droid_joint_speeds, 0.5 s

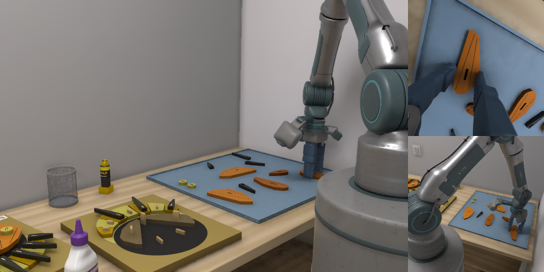R joints 23 43 112 7 27 -53, 482 -179 19, -3 8 -100, -38 92 8, 41. Torso joints 281. Base. Camera -566 756 472, 86 -46 -24, -47 -88 0

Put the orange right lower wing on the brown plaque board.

[-0.12, -0.14, 0.17, -0.04, -0.01, -0.28, 0.64, 0.000, 0.000, 0.000, 0.000]
